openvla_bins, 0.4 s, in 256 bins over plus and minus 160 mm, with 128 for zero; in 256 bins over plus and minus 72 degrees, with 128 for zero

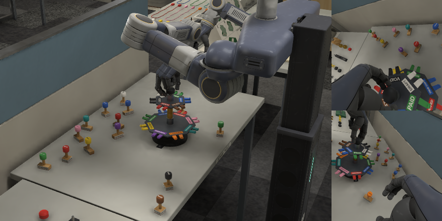R 139 -222 2077, 8 97 24, -93 16 -34, 42, tips 15 18 124, 23 76 126, 6 75 126, -10 40 66, -21 39 60. L 18 -78 1838, 19 82 54, 88 -39 27, 38, tips 16 -20 125, 24 -73 125, 7 -74 125, -10 -40 66, -22 -39 60. Base. Camera 1005, 1 -88 -47

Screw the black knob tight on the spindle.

128 128 128 128 128 128 114 128 128 128 128 128 128 128 128 128 128 128 128 128 128 128 127 128 129 128 128 128 101 128 128 128 128 128 128 128 128 128 128 128 128 128 128 128 128 128 128
